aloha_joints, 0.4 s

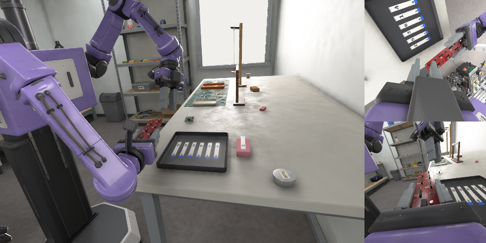R joints 112 0 4 80 115 -116 70, 496 -24 89, -26 97 0, 97 26 0, 49. L joints 150 17 18 107 19 -45 -12, 509 109 135, 10 -48 -87, -43 -81 40, 28. Torso joints 663. Camera 816 -465 330, -39 85 -37, 92 38 -9
[2.612, 0.301, 0.308, 1.859, 0.326, -0.782, -0.213, 0.30, 1.949, 0.005, 0.065, 1.399, 2.005, -2.020, 1.223, 0.52, 0.663]

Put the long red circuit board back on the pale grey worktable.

[2.655, 0.422, 0.382, 2.001, 0.096, -0.637, -0.608, 0.69, 1.950, 0.005, 0.065, 1.400, 2.005, -2.019, 1.223, 0.42, 0.663]
